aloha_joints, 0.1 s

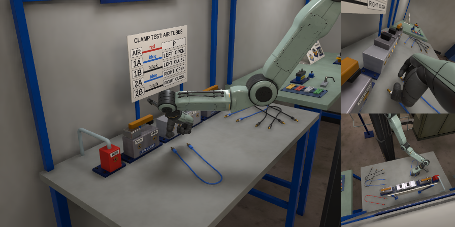R joints -1 24 65 -38 -102 132, 605 -140 71, 21 -18 -96, -64 -77 1, 10, tips 22 36 129, 24 78 130, 8 52 89, -13 48 80. Torso joints 829. Base. Camera 509 1103 689, 9 -92 -38, -100 -8 -2
[-0.015, 0.425, 1.128, -0.668, -1.789, 2.307, 0.09, 0.022, 0.036, 0.129, 0.024, 0.078, 0.130, 0.008, 0.052, 0.089, -0.013, 0.048, 0.080, 0.829, 0.000, 0.000, 0.000]

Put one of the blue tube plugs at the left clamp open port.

[-0.048, 0.511, 0.931, -0.612, -1.783, 2.520, 0.09, 0.023, 0.035, 0.129, 0.024, 0.078, 0.131, 0.008, 0.053, 0.089, -0.013, 0.048, 0.080, 0.829, 0.000, 0.000, 0.000]
